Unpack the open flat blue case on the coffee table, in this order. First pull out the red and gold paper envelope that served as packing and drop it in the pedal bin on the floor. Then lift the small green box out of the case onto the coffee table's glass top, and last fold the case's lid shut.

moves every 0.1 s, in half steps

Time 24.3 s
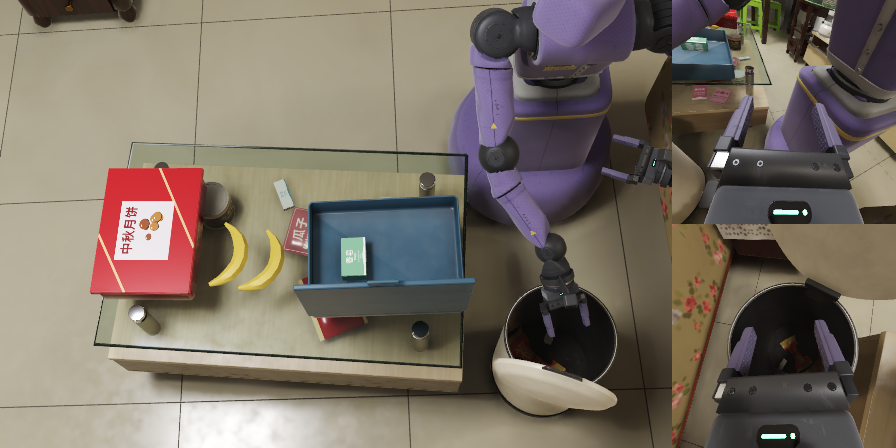C568 R593943367522561424404500472068e556888447 L616908453408506539538491592068e677894487

R475482516
R448466530
R428462539502502499500
R414462544
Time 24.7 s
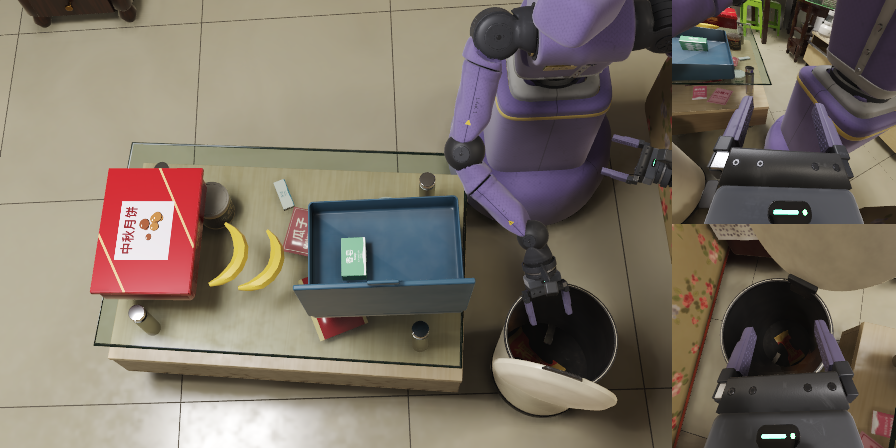C568 R581936373522561424404500473068e539888450 L616908453408506539538491592068e677894487

R409464546500504500500
R406466546500506500500
R405468547502508499500
R405468547502508499500
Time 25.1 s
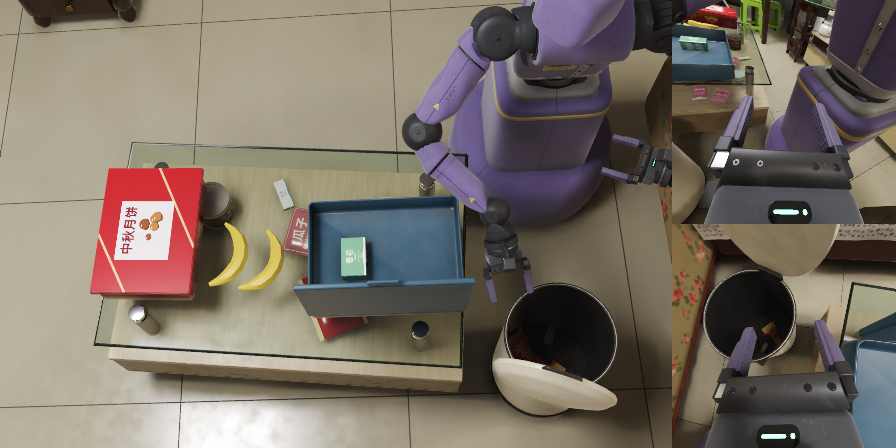C568 R563929382519562423403500476068e518883459 L616908453408506539538491592068e677894487

R406468544500508500500
R406468544500508500500
R404472545503508501500
R402470546503508501500
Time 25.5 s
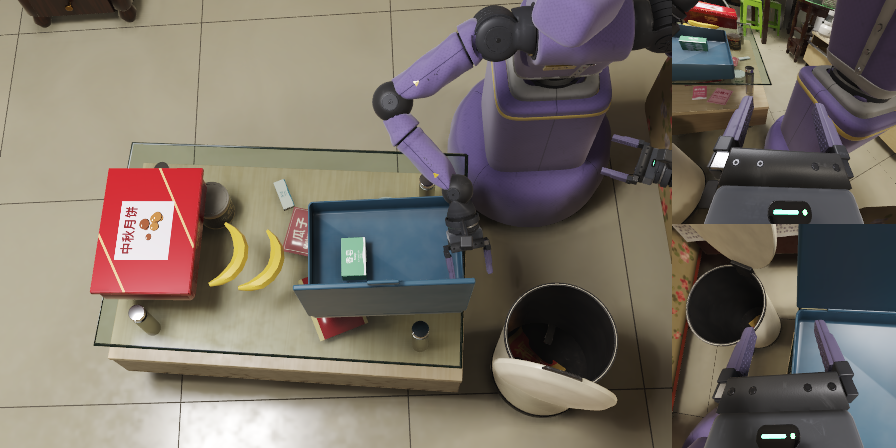C568 R542922392514562423402500482068e504873471 L615908453408506539538491592068e677894487

R404472545500510500500
R404472545500510500500
R403476543500508500500
R399480541500508500500
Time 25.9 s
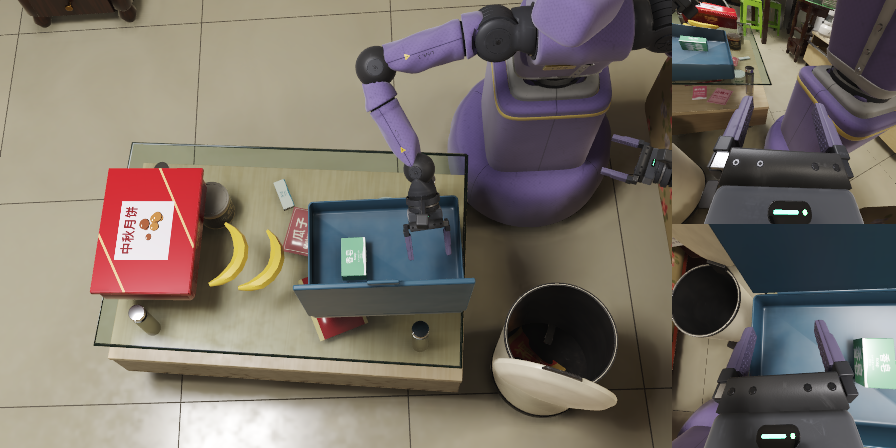C568 R517916402509562422401500489068e496859484 L615908453408506539538491592068e677894487

R398490539503510501500
R404502536501508502500
R427506528500506500500
R452506521500504500500
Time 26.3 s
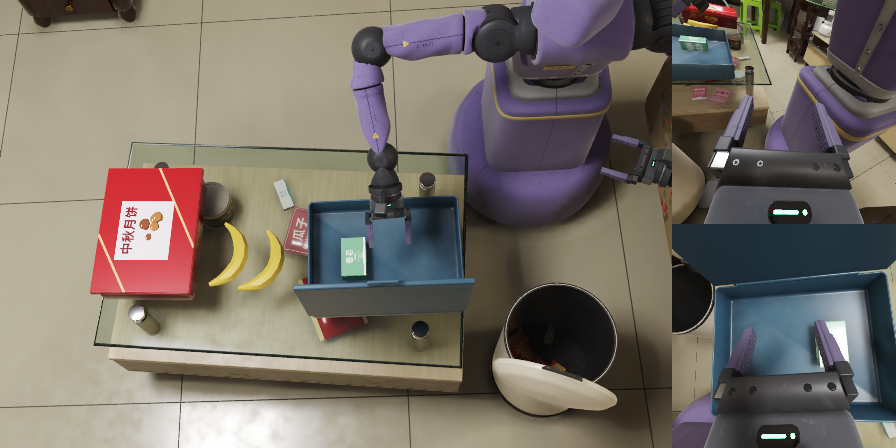C568 R499916409505563422400501494068e495852490 L615908453408507539538491592068e677894487

R465504519
R467504518498502501500
R465506519498504501500
R465510519500504500500 Le498502496
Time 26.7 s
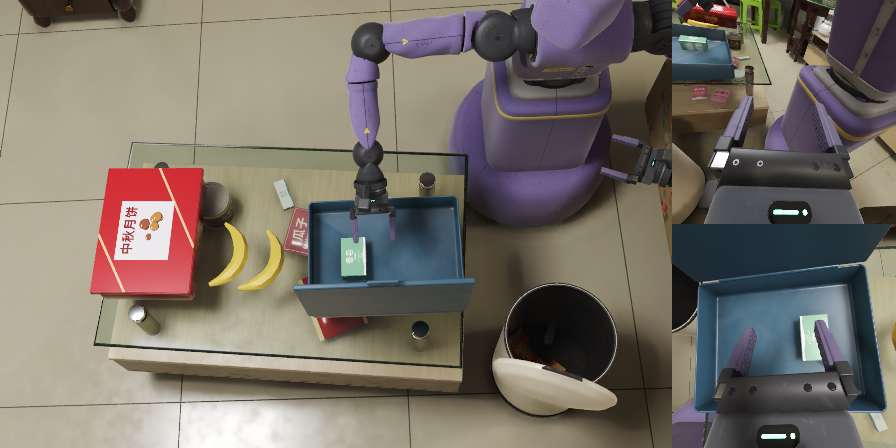C568 R492917411503563422400500496068e495852492 L615908454408507539538491592068e678895487

R468514517
R469514514
R471518513501502502500e502520499 Le498502496
R471516513e503514496
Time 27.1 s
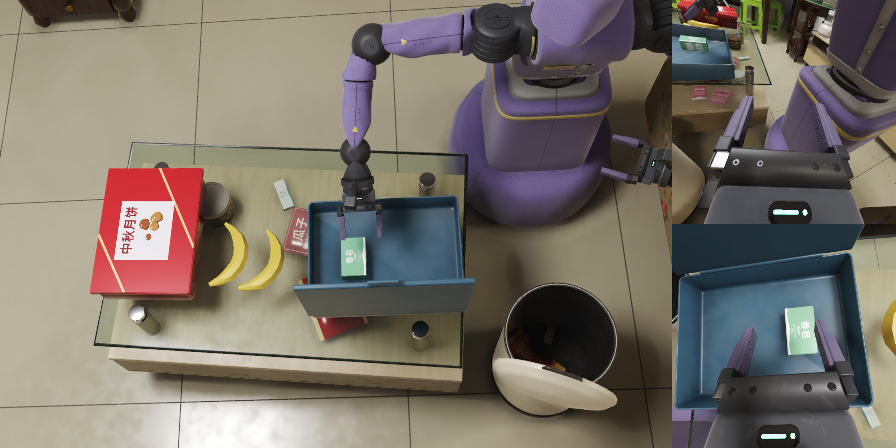C568 R484921415502563423400500498068e495855494 L615908453408507539538490592068e677894487

R473514512500502500500e501506486
R482522512e501498472
R487528509
R485526506
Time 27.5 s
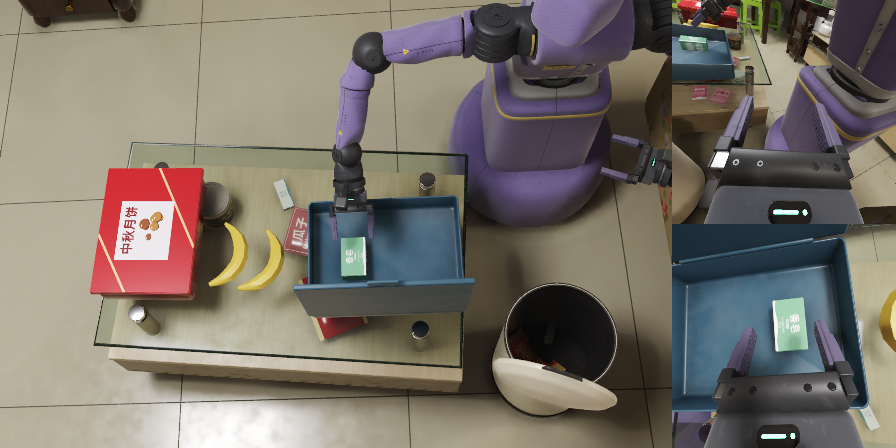C568 R479927417502563423400501498068e495855489 L615908453408507539538491592068e677893487

hold
R499500503
hold
hold
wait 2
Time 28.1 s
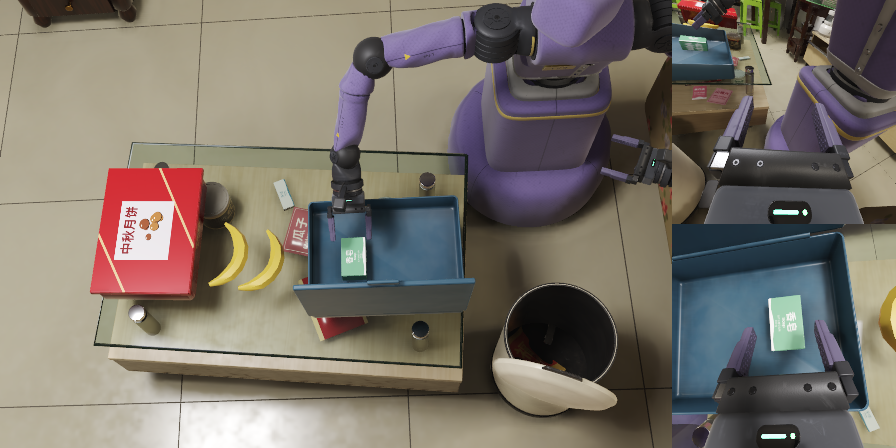C568 R478928417502563423400500498068e495856486 L615908453408507539538490592068e677894487

R504496498
R505496497
hold
hold
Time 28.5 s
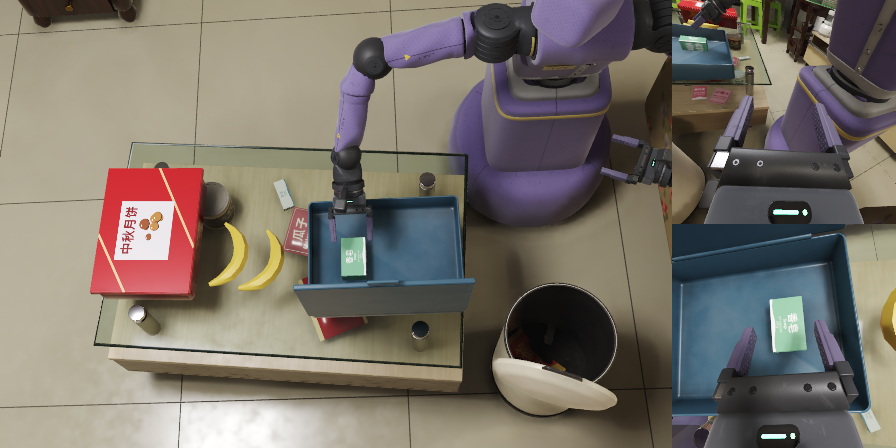C568 R479928416502564423400500498068e495855486 L615908453408507539538491592068e677894487

R499518489498502501500
R499542478e517528434
R501548477e521542441
R502544483e522544456
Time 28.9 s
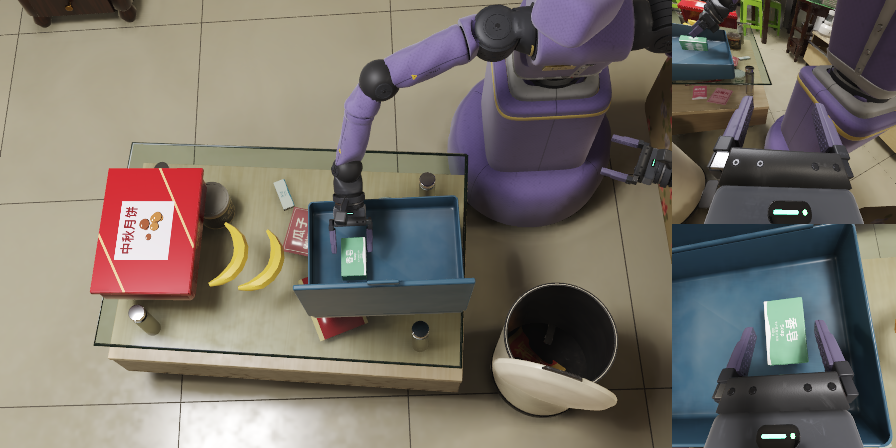C568 R479937412501563422400500499068e498860476 L615908453408507539538490592068e677894487

R503538485e523546463
R502536487e525546471
R502534492e525546480
R502528495e523544488
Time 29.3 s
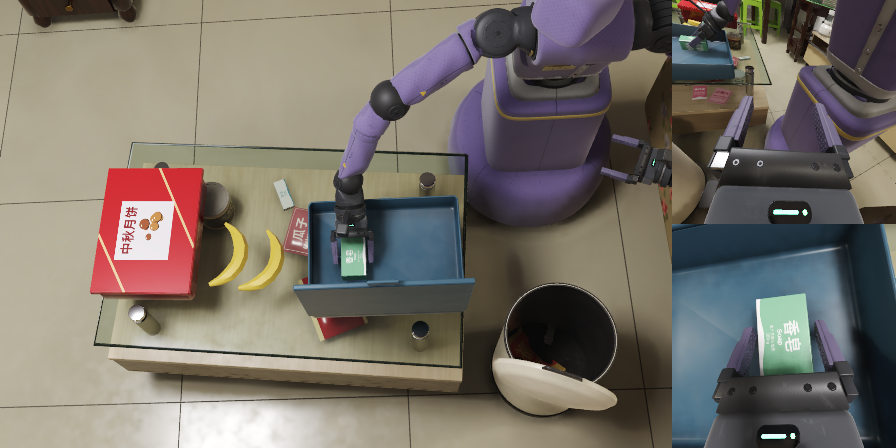C568 R479945409501563422400501499068e503870471 L615908453408507539538490592068e677894487

R502514499e516526491
hold
hold
R501496502501500502460
R501496502500500500460
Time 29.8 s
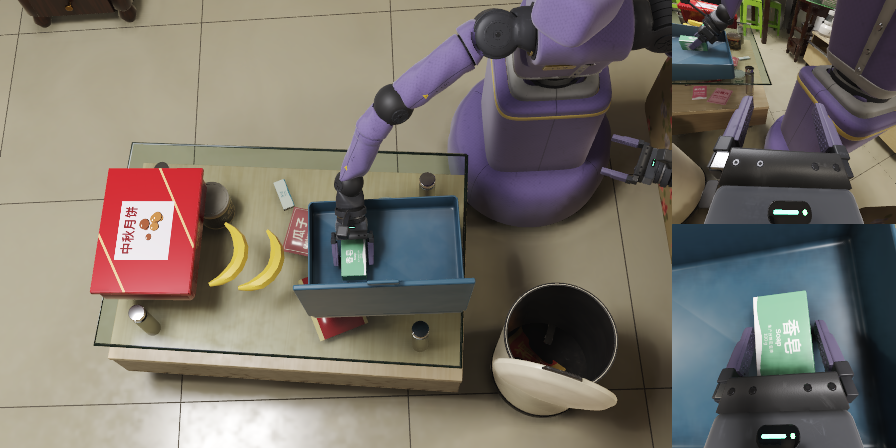C568 R479947409501563422400500499068e505873470 L615908453408507539538490592068e677893487

R503498501500500500460
R504498503500500500460
R502496504500500500460
R501496502500500500490
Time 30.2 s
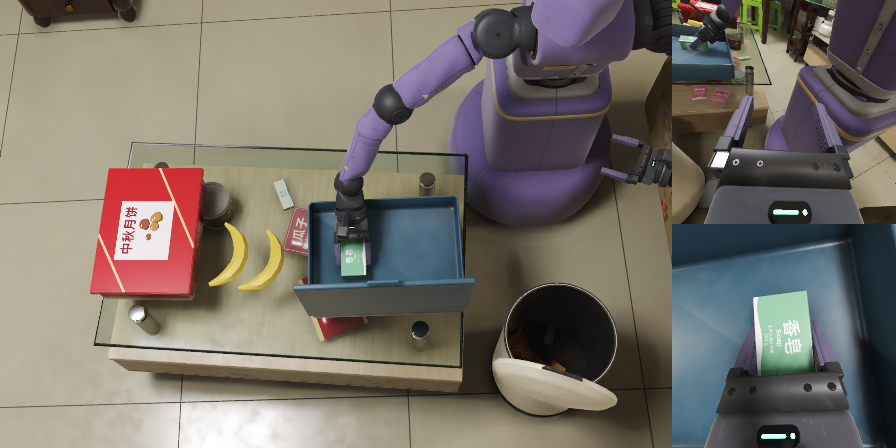C568 R479947409501563422400500499055e505873470 L615908453408507539538491592068e677893487

R503496501500500500490
R504496503500500500490
hold
hold
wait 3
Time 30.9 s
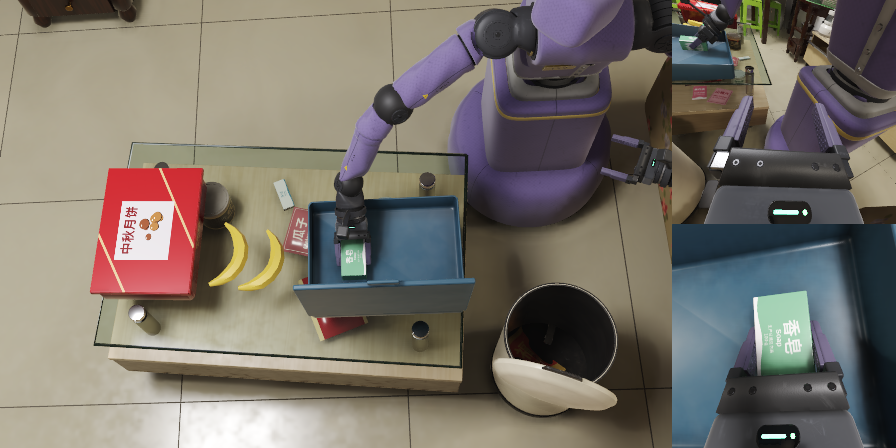C568 R479947409501563423400501499055e505873470 L615908453408507539538491592068e677893487

R503498501e500508509
Re499512514
Re499512514
hold
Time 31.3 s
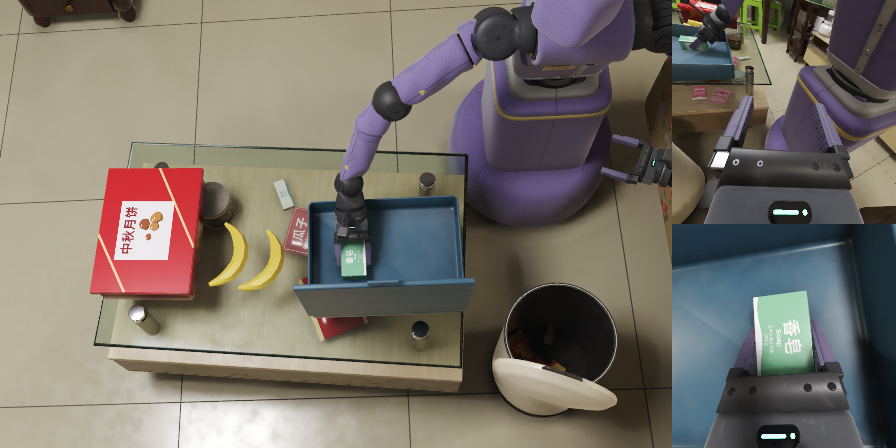C568 R479947409501563422400500499055e504874473 L615908453408507539538491592068e677894487

Re501512511
hold
Re502512512
R503496501
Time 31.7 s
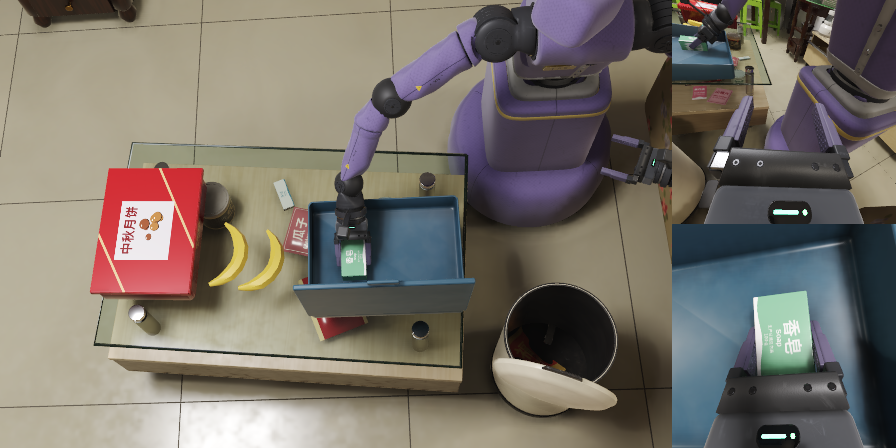C568 R479947409501563423400500499055e504876476 L615908453408507539538491592068e677894487

Re506514511
hold
Re505514509
R503496501
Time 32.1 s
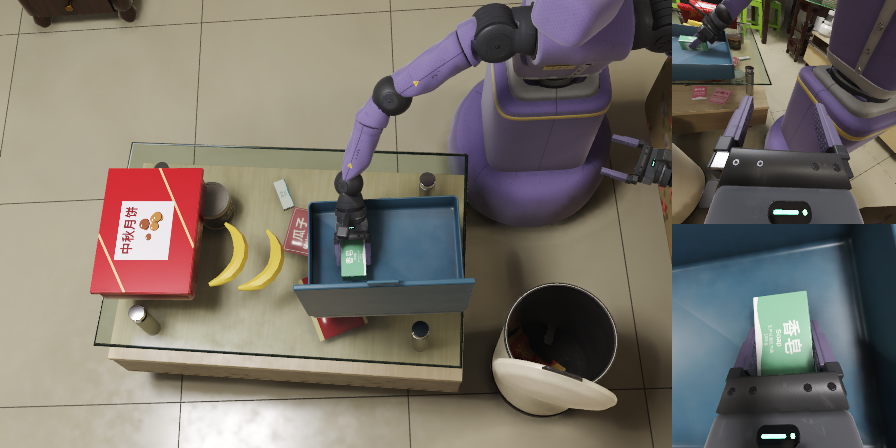C568 R479947409501563423400501499055e504879478 L615908453408507539538491592068e677894487

Re506514508
hold
Re508516507
hold
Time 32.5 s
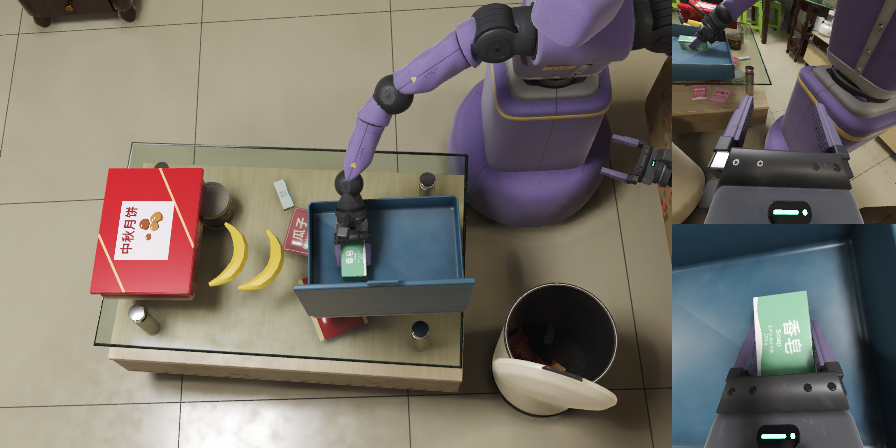C568 R479947409501563423400501499055e505881481 L615908453408507539538491592068e677894487

R500480504e496498514
R497456506e479474525
R492430511498500501500e466444530
R488412516498504501500
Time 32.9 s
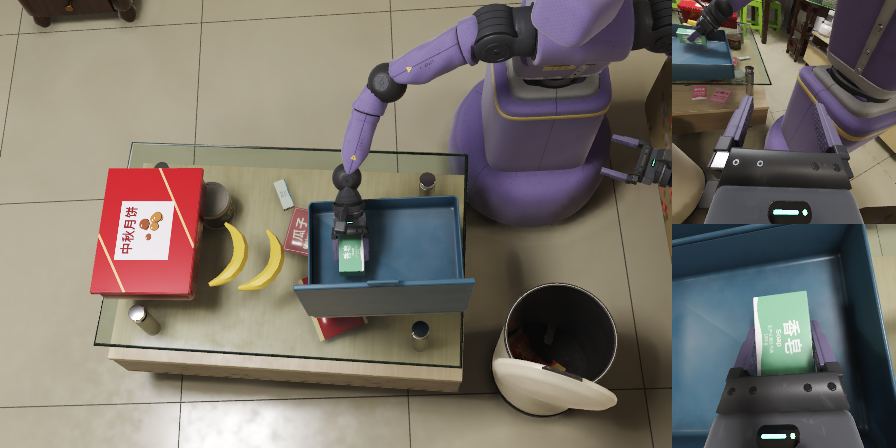C568 R477938410500563422400500500055e500875486 L615908453408507539538490592068e677894487

R483426523500510500500
R475454529500518500500
R470468532500524500500
R467482536500530500500
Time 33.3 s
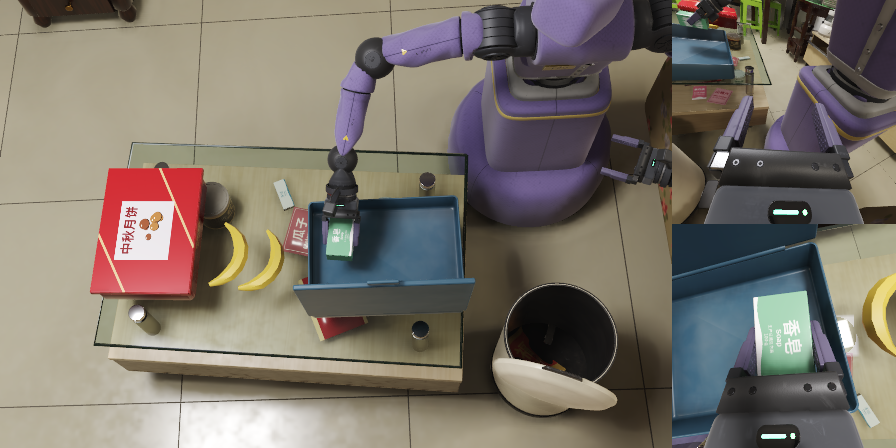C568 R472927415490563423401500513055e496862492 L615908453408507539538490592068e677893487

R463492540500534500500
R457496543500536500500
R457496543500538500500
R459496542500538500500
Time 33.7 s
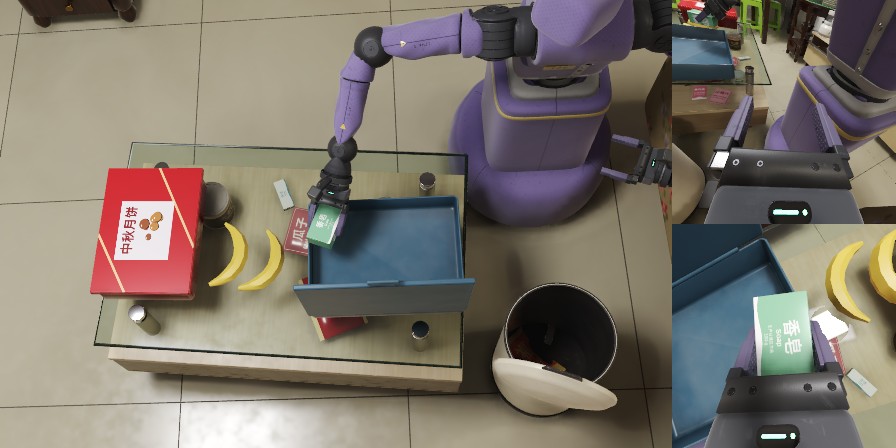C568 R462926423471563429408501539055e496861497 L615908453408507539538491592068e677893487

R457496543501538502500
R457498543501538502500
R458498545500538500500e503512514
R458496545498538501500e504510512
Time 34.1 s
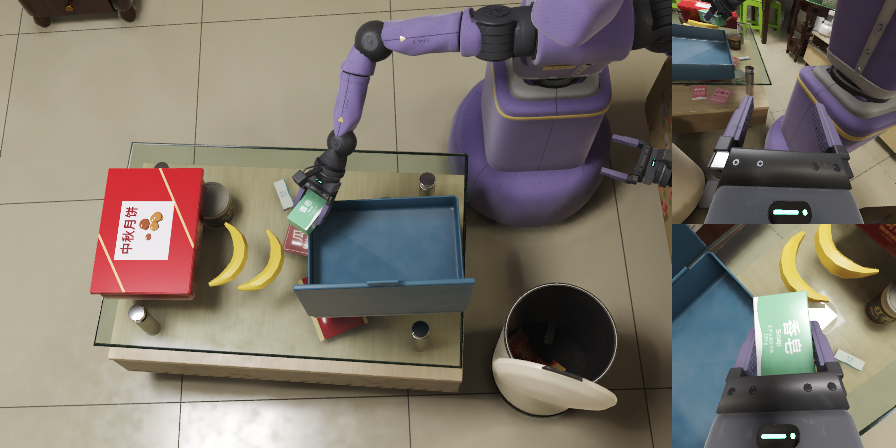C568 R453927433451564440423501563055e496862501 L615908453408507539538491592068e677894487

R459498542500538500500e503508505
R459498542500538500500e502506499
R460498544501538502500
R459498547501538502500
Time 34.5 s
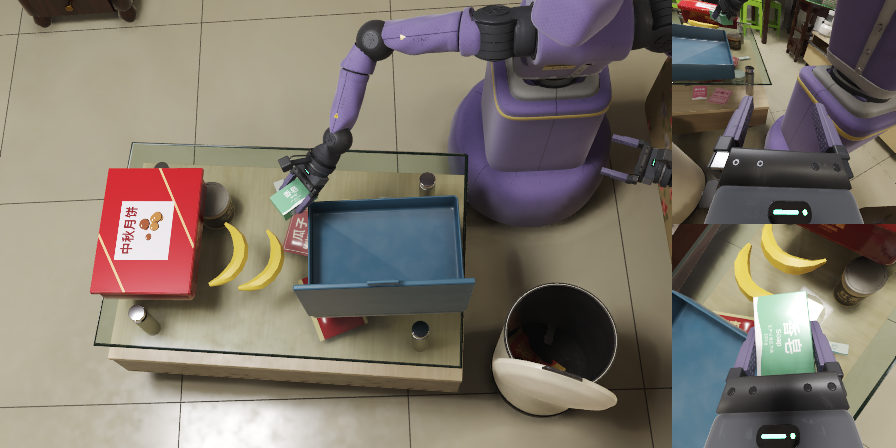C568 R444927441438564454441501581055e497863502 L615908453408507539538491592068e677893487

R460504544500536500500
R462524543500532500500
R463546540501526502500
R474554528501516502500
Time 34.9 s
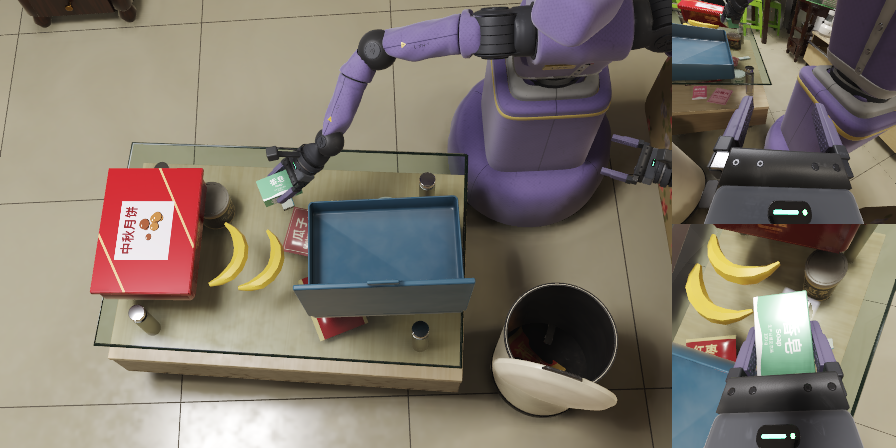C568 R435931450428564472464501593055e498869498 L615908453408507539538491592068e677893487

R489552513
R500532504
R504510500
hold
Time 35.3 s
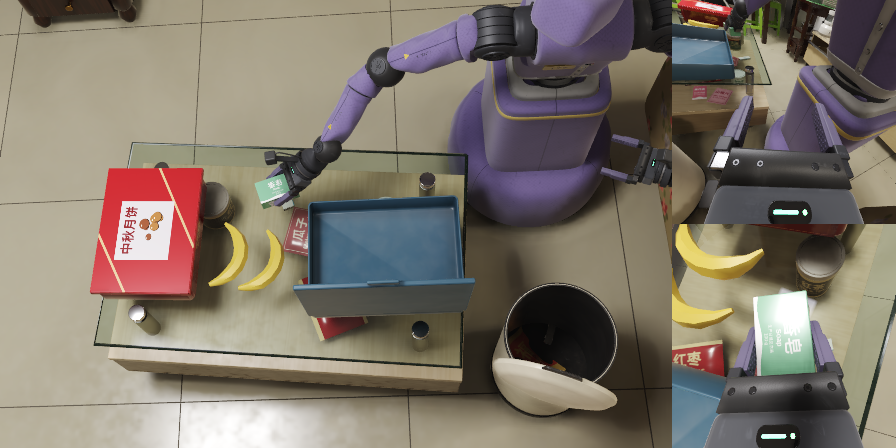C568 R432941453427564476469500595055e501878494 L615908453408507539538491592068e677893487

hold
R501512502
R501526502
R503528501498500501500
